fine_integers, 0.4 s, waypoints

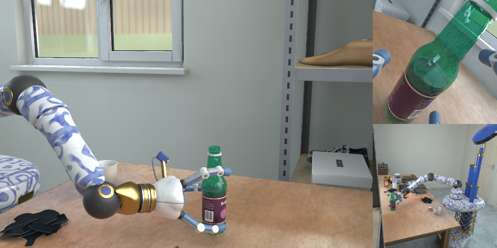R 806 -1 843, 70 70 -12, 71 -70 6, 122, tips 0 -69 146, 60 35 147, -60 34 147. Camera 1057 -810 1174, -36 91 -20, 93 37 0
80624,-90,84321,-18759,-8465,-17021,12236,0,-6908,14633,6005,3452,14679,-6000,3449,14682

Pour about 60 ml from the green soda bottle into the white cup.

83781,3618,83119,-18697,-8437,-17129,12213,0,-6913,14631,6036,3417,14697,-6030,3414,14699
